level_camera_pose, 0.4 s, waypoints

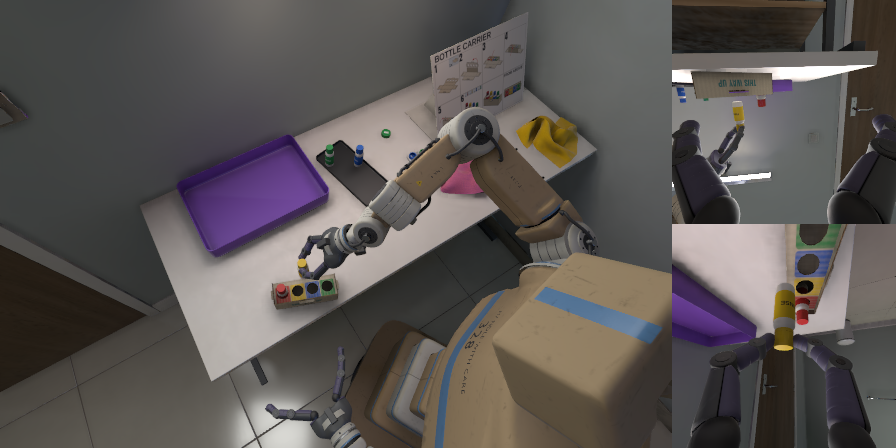R -62 807 300, -64 77 -6, 10 0 -100, 17, tips 0 -17 146, 0 16 146. L -56 888 58, -58 26 77, -80 0 -60, 126, tips 0 101 127, 0 -100 130. Base. Camera 963, 2 89 45, 100 -2 0
R485702325436577494510500400017t500500500i500500500 L486722264442526577420500440126t500500500i500500500 B500500500

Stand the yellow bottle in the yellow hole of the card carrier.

R480704316436576494510500400002t500513495i500481492 Lt500501500i500498499
